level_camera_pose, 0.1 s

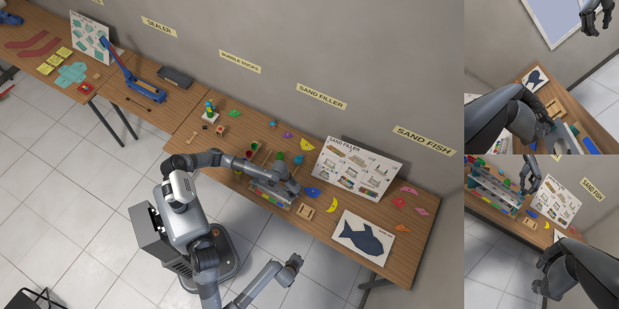R 224 1647 217, -1 100 0, 68 1 73, 22, tips 17 27 123, 25 66 125, 6 66 125, -13 40 67. L 260 1631 583, 3 100 -3, -83 5 55, 10, tips 17 -32 123, 25 -58 125, 6 -58 124, -14 -42 57. Base. Camera 1798, -4 89 46, 100 5 0
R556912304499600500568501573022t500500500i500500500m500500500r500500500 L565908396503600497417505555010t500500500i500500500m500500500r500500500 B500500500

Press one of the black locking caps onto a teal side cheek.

L565909396503600497417504555000t503476491i499514495m500511494r500501500
